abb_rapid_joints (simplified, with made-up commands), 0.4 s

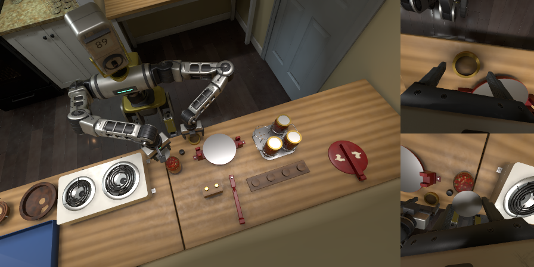R joints 112 -13 -101 57 117 -89 -144, 443 122 211, 0 -1 -100, 52 -85 0, 66. L joints 100 75 -114 133 82 -78 56, 310 280 51, 0 0 -100, 2 100 0, 94. Torso joints 402. Base. Camera 796 304 1030, -45 1 -89, 21 97 -9
T_ROB_R: MoveAbsJ [111.7,-13.0,-101.4,56.7,116.6,-89.0,-144.1], v10, fine, tool0;
T_ROB_R: g_MoveTo 65.5;
T_ROB_L: MoveAbsJ [100.0,75.3,-114.1,132.6,82.0,-78.0,56.2], v10, fine, tool0;
T_ROB_L: g_MoveTo 94.4;
Set_torso [402.3];
Set_base [0.0,0.0,0.0];

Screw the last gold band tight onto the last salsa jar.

T_ROB_R: MoveAbsJ [110.5,-14.2,-101.4,56.0,115.6,-87.8,-144.4], v40, fine, tool0;
T_ROB_R: g_MoveTo 60.6;
T_ROB_L: MoveAbsJ [99.9,75.5,-114.1,132.4,82.0,-77.6,56.2], v10, fine, tool0;
